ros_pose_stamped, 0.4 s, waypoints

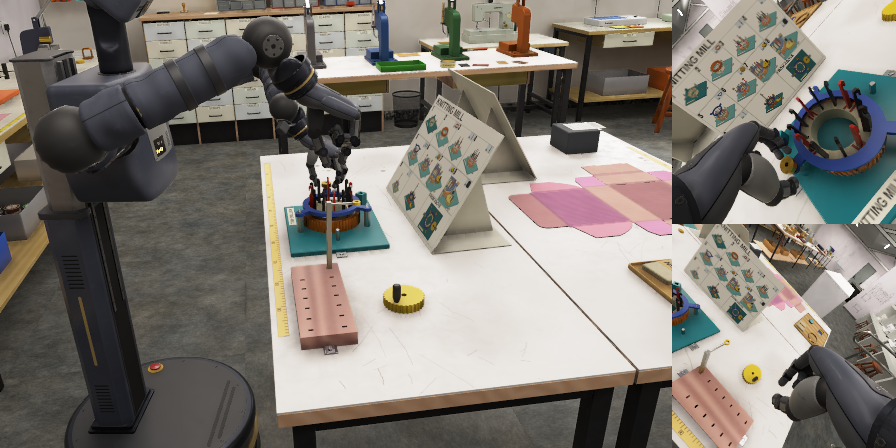R 546 -374 318, 0 0 -100, 91 42 0, 4, tips 15 33 125, 16 61 125, 6 43 74, -10 40 66, -21 39 59. L 493 147 81, 0 0 -100, -99 11 0, 33, tips 15 -22 124, 24 -70 125, 7 -71 125, -10 -41 62, -21 -40 56. Base. Camera 597 -1322 629, -5 91 -41, 100 4 -3
right_pose: {position: {x: 0.5458, y: -0.3744, z: 0.3184}, orientation: {x: 0.537, y: 0.843, z: -0.001, w: 0.001}}
right_gripper: {position: 0.0041}
right_thumb: {thumb_x: 0.0150, thumb_y: 0.0329, thumb_z: 0.1247}
right_index: {index_x: 0.0157, index_y: 0.0608, index_z: 0.1255}
right_middle: {middle_x: 0.0064, middle_y: 0.0433, middle_z: 0.0740}
right_ring: {ring_x: -0.0101, ring_y: 0.0402, ring_z: 0.0658}
right_little: {little_x: -0.0212, little_y: 0.0395, little_z: 0.0593}
left_pose: {position: {x: 0.4935, y: 0.1474, z: 0.0811}, orientation: {x: -0.667, y: 0.745, z: 0.001, w: 0.001}}
left_gripper: {position: 0.0332}
left_thumb: {thumb_x: 0.0151, thumb_y: -0.0223, thumb_z: 0.1240}
left_index: {index_x: 0.0243, index_y: -0.0704, index_z: 0.1250}
left_middle: {middle_x: 0.0066, middle_y: -0.0705, middle_z: 0.1249}
left_ring: {ring_x: -0.0097, ring_y: -0.0408, ring_z: 0.0620}
left_little: {little_x: -0.0214, little_y: -0.0397, little_z: 0.0561}
base: {forward: 0.0000, left: 0.0000, turn_left: 0.000}

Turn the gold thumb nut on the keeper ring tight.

right_pose: {position: {x: 0.5458, y: -0.3742, z: 0.3184}, orientation: {x: 0.537, y: 0.843, z: -0.001, w: 0.001}}
right_gripper: {position: 0.0043}
right_thumb: {thumb_x: 0.0150, thumb_y: 0.0323, thumb_z: 0.1248}
right_index: {index_x: 0.0150, index_y: 0.0612, index_z: 0.1255}
right_middle: {middle_x: 0.0064, middle_y: 0.0432, middle_z: 0.0740}
right_ring: {ring_x: -0.0102, ring_y: 0.0408, ring_z: 0.0650}
right_little: {little_x: -0.0215, little_y: 0.0396, little_z: 0.0587}
left_pose: {position: {x: 0.4972, y: 0.1475, z: 0.0810}, orientation: {x: -0.667, y: 0.745, z: 0.001, w: 0.001}}
left_gripper: {position: 0.0339}
left_thumb: {thumb_x: 0.0151, thumb_y: -0.0219, thumb_z: 0.1241}
left_index: {index_x: 0.0233, index_y: -0.0716, index_z: 0.1250}
left_middle: {middle_x: 0.0066, middle_y: -0.0708, middle_z: 0.1248}
left_ring: {ring_x: -0.0097, ring_y: -0.0405, ring_z: 0.0649}
left_little: {little_x: -0.0213, little_y: -0.0394, little_z: 0.0589}
